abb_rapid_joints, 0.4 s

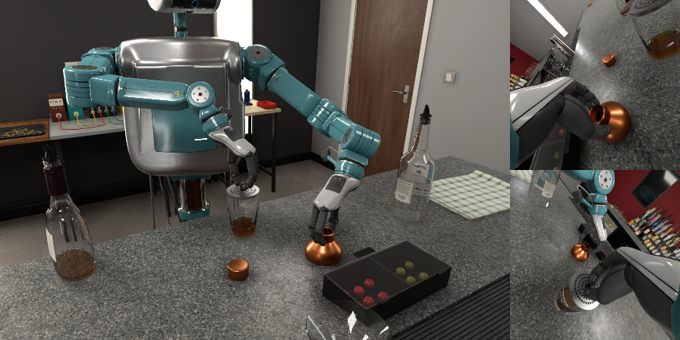R joints 88 -1 -95 84 57 -56 52, 445 160 147, 3 4 -100, 71 70 5, 16, tips 15 31 124, 21 62 126, 4 62 125. L joints 48 42 -34 66 77 -68 -42, 554 339 60, 0 0 -100, -71 71 0, 45, tips 15 -16 125, 21 -76 125, 4 -77 125. Torso joints 534. Base. Camera 1238 104 496, -92 10 -37, 11 99 0
T_ROB_R: MoveAbsJ [87.6,-1.1,-95.4,84.3,56.9,-55.9,52.2], vmax, fine, tool0;
T_ROB_R: g_MoveTo 16.0;
T_ROB_R: Set_thumb [15.4,31.1,124.4];
T_ROB_R: Set_index [21.2,62.1,125.7];
T_ROB_R: Set_middle [3.7,62.1,125.5];
T_ROB_L: MoveAbsJ [47.7,42.4,-34.3,66.3,76.9,-67.8,-42.2], vmax, fine, tool0;
T_ROB_L: g_MoveTo 45.1;
T_ROB_L: Set_thumb [15.4,-16.3,124.6];
T_ROB_L: Set_index [21.0,-76.1,125.2];
T_ROB_L: Set_middle [4.0,-76.7,125.5];
Set_torso [534.0];
Set_base [0.0,0.0,0.0];

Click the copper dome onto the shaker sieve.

T_ROB_R: MoveAbsJ [90.1,3.6,-92.4,88.9,60.8,-57.5,49.2], vmax, fine, tool0;
T_ROB_R: g_MoveTo 66.1;
T_ROB_R: Set_thumb [15.4,3.0,124.4];
T_ROB_R: Set_index [21.2,89.5,125.7];
T_ROB_R: Set_middle [3.7,89.5,125.5];
T_ROB_L: MoveAbsJ [47.6,42.4,-34.4,66.5,76.8,-67.7,-42.1], vmax, fine, tool0;
T_ROB_L: g_MoveTo 31.5;
T_ROB_L: Set_thumb [15.4,-23.6,124.6];
T_ROB_L: Set_index [21.0,-69.4,125.2];
T_ROB_L: Set_middle [4.0,-68.5,125.5];
Set_base [0.0,0.1,0.0];
